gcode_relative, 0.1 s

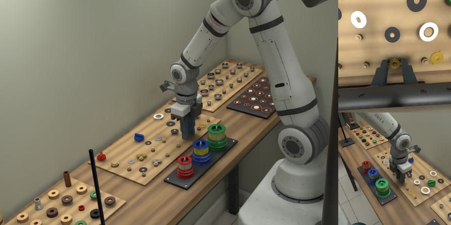R 461 -58 28, 0 0 -100, -6 -100 0, 25. Camera -362 1234 994, 49 -71 -50, -84 -53 -7

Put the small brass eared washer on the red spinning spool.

G91 G1 X-1.4 Y1.5 Z8.2 A0.0 B0.0 C0.0 S20.5
